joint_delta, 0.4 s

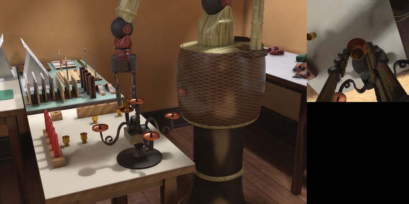R joints -8 14 45 99 0 22 -55, 491 62 945, 0 0 -100, -89 46 0, 39. Torso joints 365. Base. Camera 958 1289 1378, -41 -86 -32, -90 44 -3

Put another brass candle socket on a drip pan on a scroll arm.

R511458483525499533490505 B500500500
